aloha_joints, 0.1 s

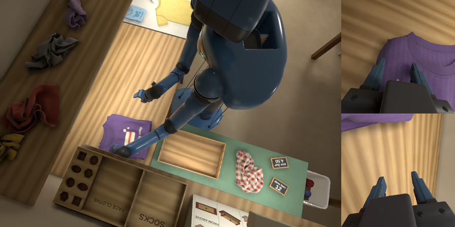R joints -53 17 104 -34 -103 -36, 465 99 170, 57 -14 -81, 78 -20 59, 56. L joints 31 26 73 24 -68 -40, 656 460 78, 62 -7 -78, -12 -99 0, 56. Torso joints 692. Base. Camera 249 551 1398, 0 -27 -96, -100 0 0
[0.535, 0.447, 1.267, 0.418, -1.184, -0.707, 0.60, -0.931, 0.293, 1.819, -0.590, -1.796, -0.622, 0.60, 0.692, 0.000, 0.000, 0.000]

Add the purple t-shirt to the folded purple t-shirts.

[0.535, 0.448, 1.260, 0.419, -1.178, -0.710, 0.60, -0.931, 0.293, 1.819, -0.590, -1.796, -0.622, 0.60, 0.692, 0.000, 0.000, 0.000]
